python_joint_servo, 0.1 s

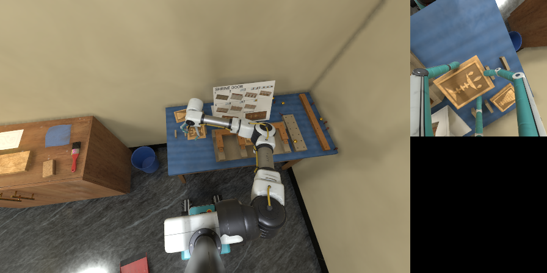R joints 69 24 -84 95 73 -80 40, 582 17 107, 1 16 -99, 87 49 9, 83, tips 0 -59 199, 16 11 196, -55 34 199. Torso joints 453. Base. Camera 42 -13 1156, 43 -5 -90, -13 -99 0
arm.servo_j([1.209, 0.417, -1.462, 1.658, 1.275, -1.403, 0.703])
arm.gripper.move(0.083)
arm.move_thumb(0.000, -0.059, 0.199)
arm.move_index(0.016, 0.011, 0.196)
arm.move_middle(-0.055, 0.034, 0.199)
torso.move(0.453)
base.move(0.000, 0.000, 0.000)

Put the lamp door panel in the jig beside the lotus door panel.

arm.servo_j([1.190, 0.583, -1.452, 1.803, 1.288, -1.405, 0.680])
arm.gripper.move(0.068)
arm.move_thumb(0.000, -0.030, 0.196)
arm.move_index(0.006, 0.005, 0.193)
arm.move_middle(-0.023, -0.001, 0.194)
